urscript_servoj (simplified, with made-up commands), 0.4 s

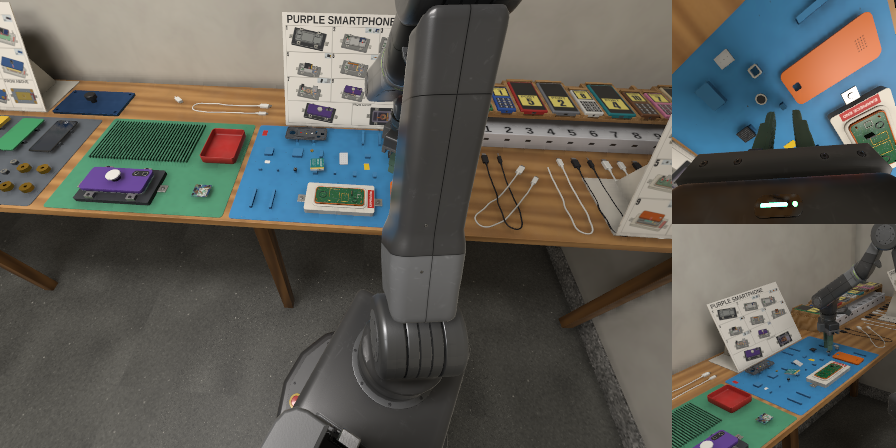R joints -32 35 93 1 52 126, 484 193 45, 0 1 -100, -100 7 0, 22. Torso joints 368. Base. Camera -106 37 598, 51 29 -81, 50 -87 0
servoj([-0.5628, 0.6087, 1.6163, 0.0095, 0.9136, 2.2026])
rq_move(203)
set_torso([0.368])
set_base([0.000, 0.000, 0.0000])

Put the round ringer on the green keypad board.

servoj([-0.4944, 0.6783, 1.5692, 0.0022, 0.8861, 2.2525])
